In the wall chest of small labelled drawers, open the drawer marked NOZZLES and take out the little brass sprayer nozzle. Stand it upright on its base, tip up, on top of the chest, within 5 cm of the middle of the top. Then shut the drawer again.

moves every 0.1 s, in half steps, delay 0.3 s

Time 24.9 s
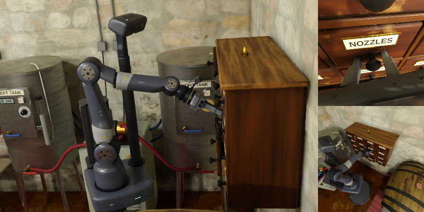C521 R556641587584549476487474404044e426589603

R502496496500502498536
R492492498
R472484504
R450478506
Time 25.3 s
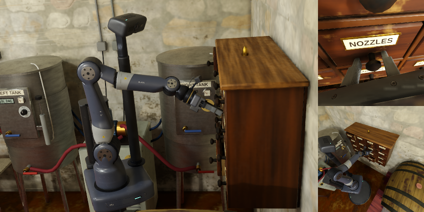C521 R556641587584548475487474404050e426589603

R440476506
R444478504
R460482502
R474490502
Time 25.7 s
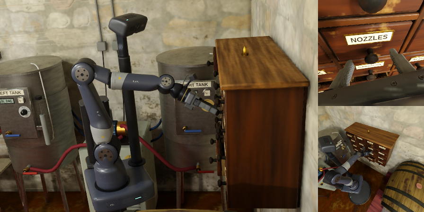C521 R547638588584548475486474404080e416590603

hold
R496498500
hold
hold
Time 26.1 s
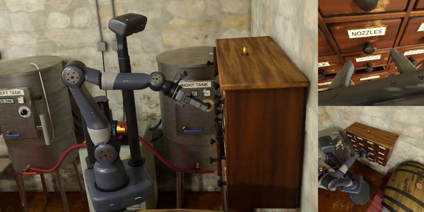C521 R541635589584548475486474404080e409591603

hold
hold
hold
hold
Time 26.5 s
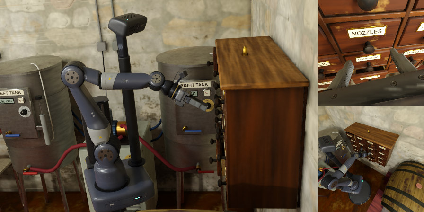C521 R541635589584548475486474404080e409591603

hold
hold
hold
hold
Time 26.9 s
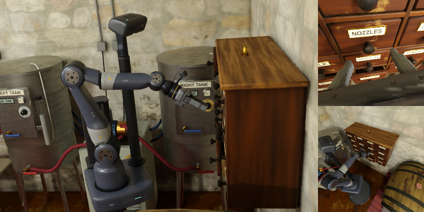C521 R541635589584548475486474404080e409591603

done
